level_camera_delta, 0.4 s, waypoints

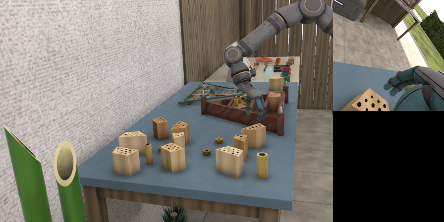R 276 381 1160, 0 100 0, 38 0 -92, 56, tips 12 5 105, 20 73 106, 5 73 105. Base. Camera 491, -2 28 96, 100 8 0

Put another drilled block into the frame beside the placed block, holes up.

R499546482500479500501t500501500i500500500m500500500 B500500500
